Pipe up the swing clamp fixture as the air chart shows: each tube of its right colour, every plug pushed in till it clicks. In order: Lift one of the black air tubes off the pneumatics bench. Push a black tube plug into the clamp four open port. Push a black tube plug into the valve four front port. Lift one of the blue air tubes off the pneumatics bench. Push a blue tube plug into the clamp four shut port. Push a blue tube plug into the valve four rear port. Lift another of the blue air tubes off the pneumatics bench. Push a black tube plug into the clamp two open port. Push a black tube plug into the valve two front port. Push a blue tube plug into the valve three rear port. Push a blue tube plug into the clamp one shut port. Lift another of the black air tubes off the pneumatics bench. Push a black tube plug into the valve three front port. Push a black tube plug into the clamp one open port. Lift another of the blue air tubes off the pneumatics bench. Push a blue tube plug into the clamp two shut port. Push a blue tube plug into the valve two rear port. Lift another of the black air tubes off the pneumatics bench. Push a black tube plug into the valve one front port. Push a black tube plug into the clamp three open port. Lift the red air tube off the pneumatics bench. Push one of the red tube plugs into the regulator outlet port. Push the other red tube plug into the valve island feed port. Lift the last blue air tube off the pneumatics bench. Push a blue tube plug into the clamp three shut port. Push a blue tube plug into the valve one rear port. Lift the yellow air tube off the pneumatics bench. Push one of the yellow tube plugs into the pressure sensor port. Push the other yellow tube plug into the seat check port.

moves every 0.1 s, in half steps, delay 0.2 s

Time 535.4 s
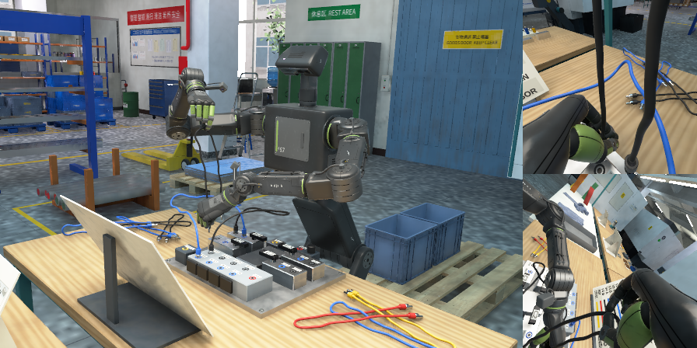C513 R458552617504595468539469413000t517534607i519550608m507545563r490543556l478542551e422561706 L459626620488582556597497524000t513459624i517451625m506456571r491460562l479461557e559578567

Lt502509500i498485501m500500505l500500502
L502498505t501515500i497482500r500500502
Li499485500r500500502l500500502
Lt500508500r500500502
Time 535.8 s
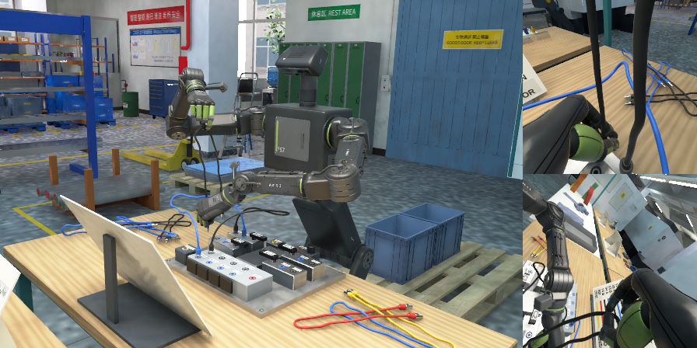C513 R458552617504595468539469413000t517534607i519550608m507545563r490543556l478542551e422561706 L459626622488582556597497525003t515466624i515440626m506456574r490460564l479461558e558578568

Li500498500
hold
hold
hold
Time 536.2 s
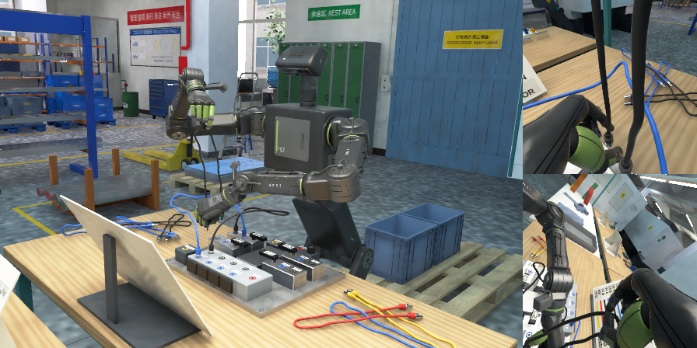C513 R458552617504595468539469413000t517534607i519550608m507545563r490543556l478542551e422561706 L459626622488582556597497525014t515474624i515433626m506456574r490460565l479461559e558578568

hold
hold
hold
hold
